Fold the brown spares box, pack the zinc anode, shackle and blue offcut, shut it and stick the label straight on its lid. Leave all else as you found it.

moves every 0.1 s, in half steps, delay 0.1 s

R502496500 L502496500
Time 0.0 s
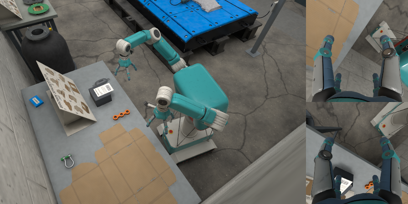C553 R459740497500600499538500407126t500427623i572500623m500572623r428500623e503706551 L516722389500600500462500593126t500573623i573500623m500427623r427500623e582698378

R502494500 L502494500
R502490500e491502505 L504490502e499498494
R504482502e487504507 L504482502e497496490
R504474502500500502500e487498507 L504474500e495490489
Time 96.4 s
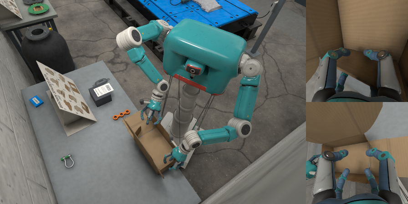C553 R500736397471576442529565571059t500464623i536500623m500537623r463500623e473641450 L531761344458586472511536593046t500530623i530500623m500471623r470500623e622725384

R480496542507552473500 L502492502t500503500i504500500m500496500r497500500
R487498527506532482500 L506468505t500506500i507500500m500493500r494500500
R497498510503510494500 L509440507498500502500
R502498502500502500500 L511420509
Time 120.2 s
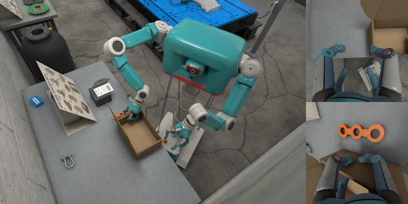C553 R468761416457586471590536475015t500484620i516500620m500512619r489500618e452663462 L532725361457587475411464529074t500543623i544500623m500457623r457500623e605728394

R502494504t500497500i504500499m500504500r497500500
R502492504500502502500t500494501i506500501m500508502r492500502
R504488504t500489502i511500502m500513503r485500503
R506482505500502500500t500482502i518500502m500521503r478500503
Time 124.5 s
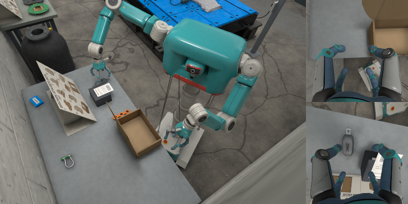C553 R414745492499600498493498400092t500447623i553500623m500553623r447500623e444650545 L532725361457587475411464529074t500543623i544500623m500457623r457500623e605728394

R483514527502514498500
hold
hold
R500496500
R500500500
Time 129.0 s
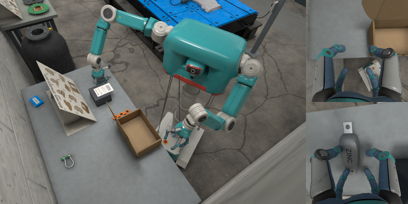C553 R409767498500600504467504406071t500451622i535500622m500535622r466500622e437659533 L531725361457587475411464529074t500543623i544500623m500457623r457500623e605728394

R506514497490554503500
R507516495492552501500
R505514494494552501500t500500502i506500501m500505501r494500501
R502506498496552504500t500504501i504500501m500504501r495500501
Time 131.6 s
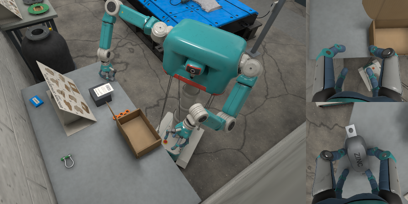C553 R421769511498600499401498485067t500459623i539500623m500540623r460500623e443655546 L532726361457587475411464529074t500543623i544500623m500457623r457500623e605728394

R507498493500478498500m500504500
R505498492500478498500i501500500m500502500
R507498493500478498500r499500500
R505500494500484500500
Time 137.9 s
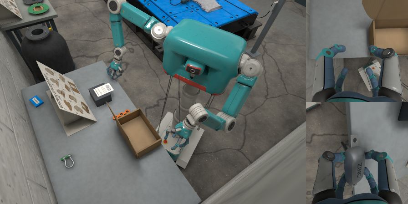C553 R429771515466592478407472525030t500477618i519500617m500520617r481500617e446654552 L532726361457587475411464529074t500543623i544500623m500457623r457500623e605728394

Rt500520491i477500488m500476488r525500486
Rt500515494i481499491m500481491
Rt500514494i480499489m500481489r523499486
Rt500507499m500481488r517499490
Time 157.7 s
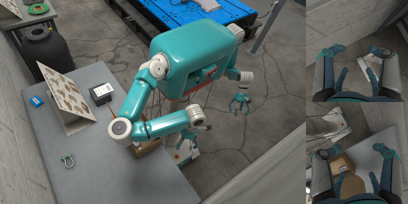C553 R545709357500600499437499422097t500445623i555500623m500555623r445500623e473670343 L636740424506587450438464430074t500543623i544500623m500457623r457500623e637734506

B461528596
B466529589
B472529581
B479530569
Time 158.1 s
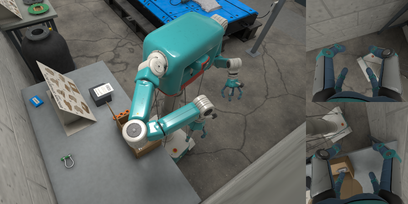C553 R554709368500600499453499412097t500445623i555500623m500555623r445500623e487670341 L631740451515587452452464420074t500543623i544500623m500457623r457500623e616734533

B488531555
R500498498 B496532542
L504500496 B497531527
B491531507
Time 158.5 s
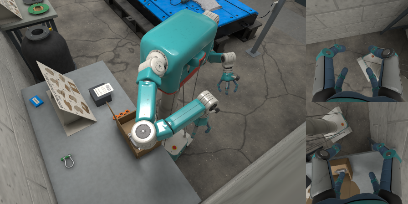C553 R558710373500600499460499409097t500445623i555500623m500555623r445500623e494670341 L629740461518587454458464417074t500543623i544500623m500457623r457500623e605734544

R490496503 B481530501
B470529498
L495496506 B461528491
R498498502500502500500 B454526484
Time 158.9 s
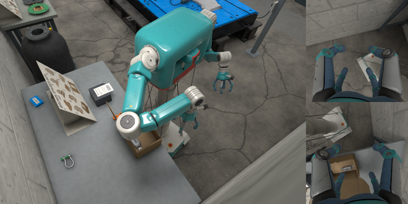C553 R542709380500600499454499411097t500445623i555500623m500555623r445500623e480670350 L619740464515587453453464419074t500543623i544500623m500457623r457500623e601734547

B447525478
L498496500 B442523474
B438521472
L498498502 B437518471
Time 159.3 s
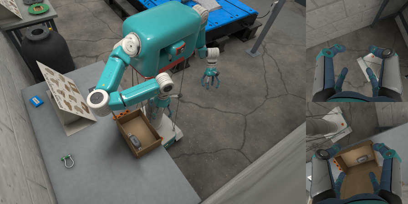C553 R511709400500600500442499419097t500445623i555500623m500555623r445500623e447670377 L598739471509587451442465427074t500543623i544500623m500457623r457500623e593734556

B436516469
R498498500 B438514468
B441512471
B445511473
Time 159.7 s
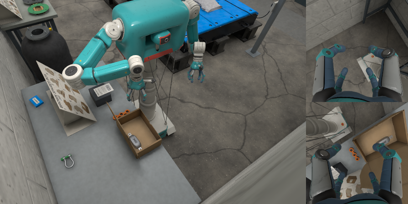C553 R479709426500600499430499428097t500445623i555500623m500555623r445500623e412670413 L576740484502587450432464436074t500543623i544500623m500457623r457500623e583734568

R502498498 B451509477
B458508484
B466507491
B475506498
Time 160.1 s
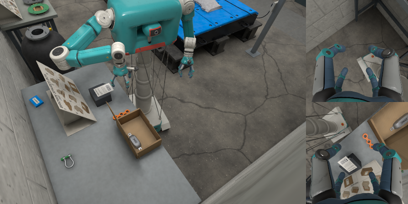C553 R456709449500600499422499438097t500445623i555500623m500555623r445500623e385670449 L559739495496587450424464445074t500543623i544500623m500457623r457500623e576734579

B485506507
hold
hold
hold
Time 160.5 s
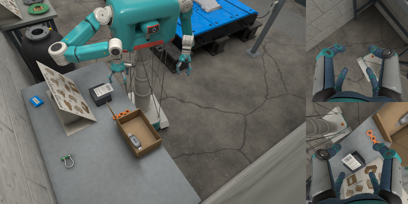C553 R455709452500600499422499437097t500445623i555500623m500555623r445500623e384670452 L558740499496587450425464444074t500543623i544500623m500457623r457500623e575734583

hold
hold
hold
hold
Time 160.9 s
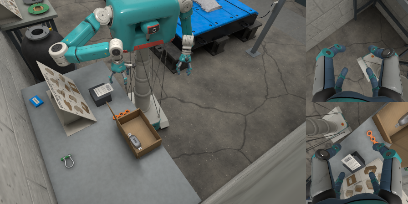C553 R456709452500600500423499437097t500445623i555500623m500555623r445500623e385670451 L558740499496587450425464444074t500543623i544500623m500457623r457500623e574734584

hold
hold
R464490500500506500500 B500500500
R426482497500510500500
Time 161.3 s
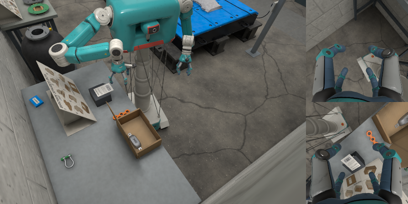C553 R453709451500600500422499438097t500445623i555500623m500555623r445500623e382668453 L559740498496587450425464444074t500543623i544500623m500457623r457500623e574734583

R404480495500512500500
R400478496500514500500
R402476496500514500500
R404478497502514500500
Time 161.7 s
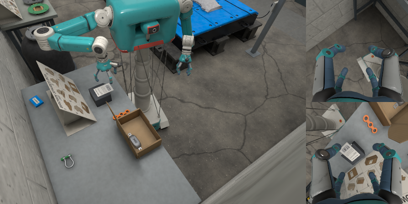C553 R434705450500600499416500445097t500445623i555500623m500555623r445500623e367656466 L559740499496587450425464444074t500543623i544500623m500457623r457500623e574734583

R406480495502514500500
R408478495500512500500e508342603
R408476495500512500500
R402474492498514500500
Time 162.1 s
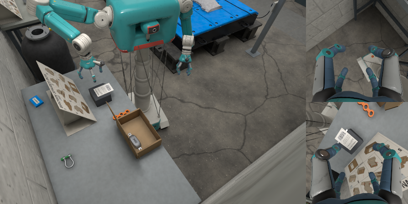C553 R414701449500600500412500453097t500445623i555500623m500555623r445500623e360625489 L559740499496587450425464444074t500543623i544500623m500457623r457500623e574734584

R396476492498516500500e519442572
R396478492500516500500
R398480494500514500500
R398482496500514502500
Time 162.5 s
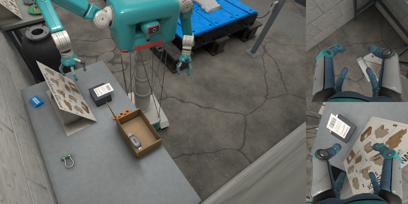C553 R388696447501600499406501465097t500445623i555500623m500555623r445500623e365608507 L559740499496587450425464444074t500543623i544500623m500457623r457500623e574734584

R398484496500514502500
R398488498500514502500
R398492498500512502500
R398496500500512504500
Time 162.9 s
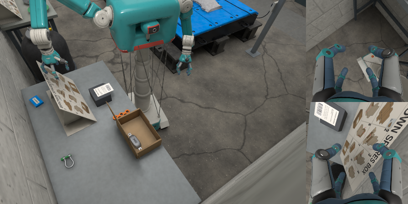C553 R368693447500600499403500474097t500445623i555500623m500555623r445500623e366607512 L559740499496587450425464444074t500543623i544500623m500457623r457500623e574734584

R397500502498512504500
R395502502498514504500
R395504502498514504500
R397508502497512506500
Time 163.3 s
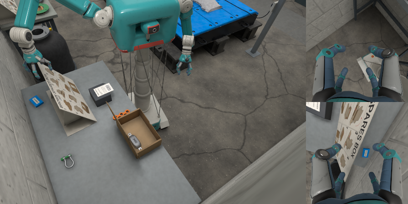C553 R342694447498600498401497485097t500445623i555500623m500555623r445500623e363610511 L559740499496587450425464444074t500543623i544500623m500457623r457500623e574734584

R399512504497512506500
R399514504498514504500
R411534503498510504500
R433562504500506504500
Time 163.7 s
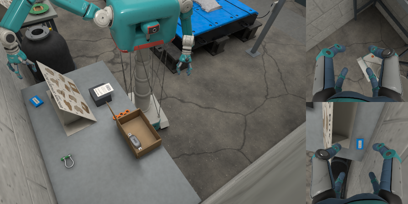C553 R323697448495600497400495493097t500445623i555500623m500555623r445500623e360615508 L559740499496587450425464444074t500543623i544500623m500457623r457500623e574734584

R457584504500504502500
R476596504
R488600503
R492600503
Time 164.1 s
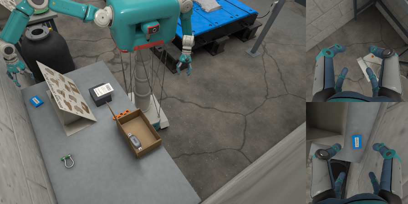C553 R314717448494600497400494496097t500445623i555500623m500555623r445500623e357624499 L559740499496587450425464444074t500543623i544500623m500457623r457500623e574734584

R489600505
R489600505
R492592503
R492582503
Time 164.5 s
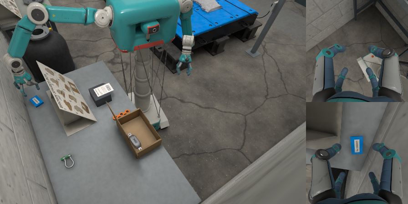C553 R312740449494600497400494495097t500445623i555500623m500555623r445500623e355637489 L559740499496587450425464444074t500543623i544500623m500457623r457500623e574734584

R493556505
R498522504
hold
hold
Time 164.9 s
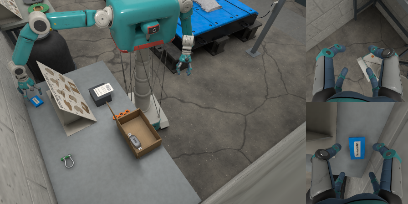C553 R311750449494600497400494495097t500445623i555500623m500555623r445500623e355646483 L559740499496587450425464444074t500543623i544500623m500457623r457500623e574734584

hold
hold
R500498500
R500498498 L500498500
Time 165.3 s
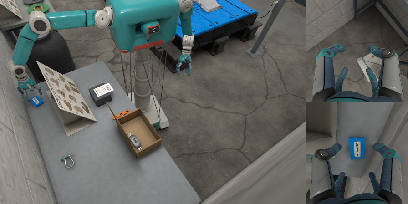C553 R312749449494600496400494495097t500445623i555500623m500555623r445500623e355646484 L559740499496587450425464444074t500543623i544500623m500457623r457500623e574734584

hold
R500498500
L500498500
hold
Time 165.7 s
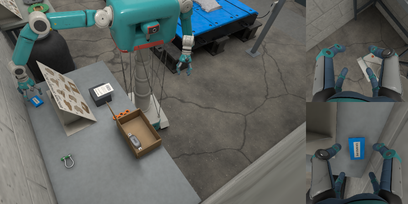C553 R312750449494600496400494495097t500445623i555500623m500555623r445500623e356646483 L559740498496587450425464444074t500543623i544500623m500457623r457500623e574734583

R500502500
R498522496500498500500
R499540494
R498550496500496498500
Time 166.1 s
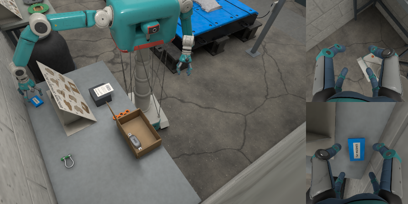C553 R311753448494600496400494494097t500445623i555500623m500555623r445500623e356648483 L559740498496587450425464444074t500543623i544500623m500457623r457500623e574734583

R498548498
R498542500
R500536498
R500534500e497538512
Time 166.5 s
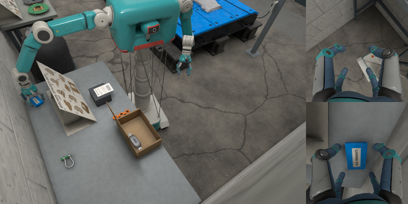C553 R311764448495600497400495493097t500445623i555500623m500555623r445500623e355661482 L559740498496587450425464444074t500543623i544500623m500457623r457500623e574734583

R500530500
R498516502
R502504498498500500500
R502498500
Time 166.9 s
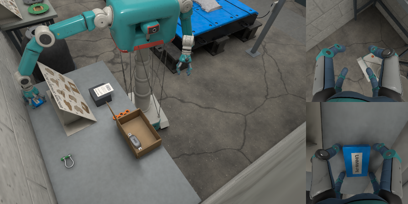C553 R311769447495600496400495493097t500445623i555500623m500555623r445500623e355666483 L559740498496587450425464444074t500543623i544500623m500457623r457500623e574734583

Rt500508500i496500500m500495500r506500500
Rt500515500i489500500m500488500r513500500
Rt500513500m500488500r513500500
Ri489500500m500488500r512500500
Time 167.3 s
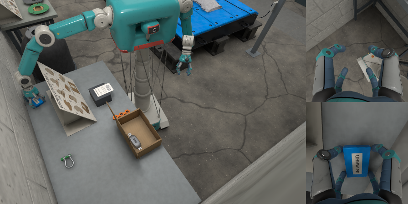C553 R311769448495600496400495493079t500455623i548500624m500547623r454500623e355666483 L559740498496587450425464444074t500543623i544500623m500457623r457500623e574734583

Rt500493500i499500500m500499500r501500500
Rt500506499i482500497m500482497r518500497
Rt500519496i466500491m500466491r533500491
Rt500528493i458500485m500457484r543500484
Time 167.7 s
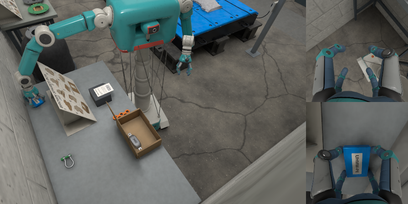C553 R311769448495600496400495493078t500454623i545500623m500545623r455500623e355666483 L559740498496587450425464444074t500543623i544500623m500457623r457500623e574734583

Ri461500486m500459485
hold
Rt500525494
hold
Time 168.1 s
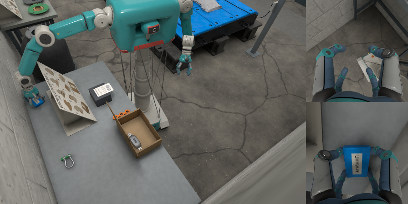C553 R311769448495600496400495493075t500455623i543500623m500544623r456500623e355666483 L559740498496587450425464444074t500543623i544500623m500457623r457500623e574734583

hold
R500484500
R500470500
R500458500
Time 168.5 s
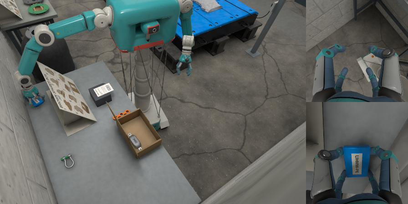C553 R311766448495600496400495493075t500455623i543500623m500544623r456500623e354663483 L559740498496587450425464444074t500543623i544500623m500457623r457500623e574734583

R502450500
R502430500
R504408498
R509396493
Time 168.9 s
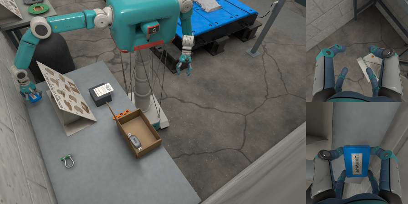C553 R311754447495600496400494493075t500455623i543500623m500544623r456500623e354654485 L559740498496587450425465444074t500543623i544500623m500457623r457500623e574734583

R517396488500498500500i462500487m499460485
R524400476500496500500m499460485
R531404469500496498500m498460485
R536404465500496498500m498460485
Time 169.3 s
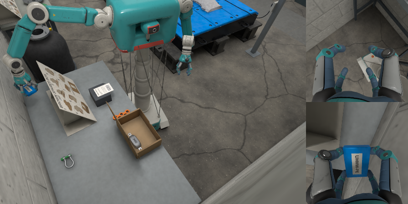C553 R316732444495600495401494491075t500455623i543500623m500544623r456500623e356636488 L559740498496587450425464444074t500543623i544500623m500457623r457500623e574734583

R538406462500496500500m498460485
R538408462500494500500m498460485
R538410462m498460485
R540410462500496500500m498460485
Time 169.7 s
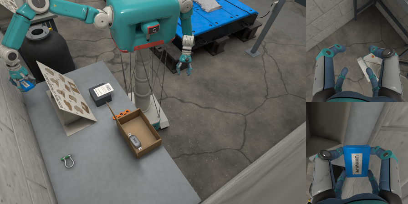C553 R324711435495600495401494488075t500455623i543500623m500544623r456500623e359624492 L559740498496587450425464444074t500543623i544500623m500457623r457500623e574734583

R548414462500494500500m498460485
R564430464500488498500m498460485
R580448466500482498500m498460485
R591470471500478500500m498460485
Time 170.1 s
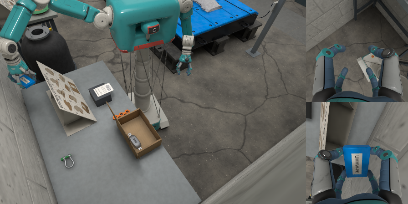C553 R337695427496600495402495481075t500455623i543500623m500544623r456500623e362618494 L559740498496587450425464444074t500543623i544500623m500457623r457500623e574734583

R599486475500478500500m497460485e511488495
R603492478500476500500m497460485
R602496480500476498500m497460485
R604498482500476498500m497460485
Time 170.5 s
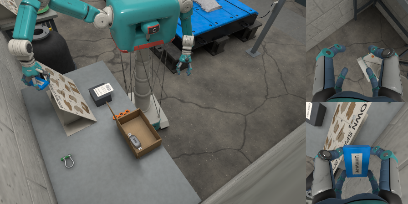C553 R359692422496600495407494464075t500455623i543500623m500544623r456500623e364616494 L559740498496587450425464444074t500543623i544500623m500457623r457500623e574734583

R604500486500476500500m497460485
R603504490500476500500m497460485
R605506494500474498500m497460485
R604510500500474498500m497460485
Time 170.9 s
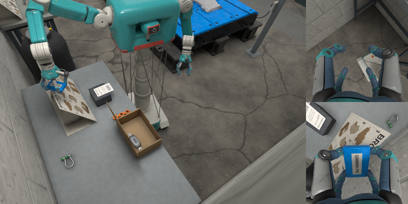C553 R382693419497600494415494447075t500455623i543500623m500544623r456500623e362621489 L559740498496587450425464444074t500543623i544500623m500457623r457500623e574734583

R604512504500476498500m497460485
R604514506500476498500m497460485
R604514508498476500500m496460485
R603516512498476500500m496460485
